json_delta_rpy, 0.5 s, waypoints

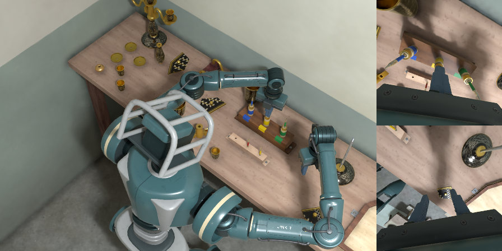R 432 -309 1082, 0 0 -100, 83 -56 0, 49. L 572 -22 1012, -1 0 -100, 22 -97 0, 0. Base. Camera -473 -605 2559, 41 41 -81, 68 -73 -2

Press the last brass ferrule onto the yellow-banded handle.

{"right": {"position": {"x": -0.1, "y": -0.1, "z": -0.4}}, "left": {"position": {"x": 0.8, "y": 0.8, "z": -25.8}, "rotation": {"roll": 0.2, "pitch": -0.6, "yaw": 0.0}}, "base": {"forward": 0.0, "left": -0.2, "turn_left": 0.0}}
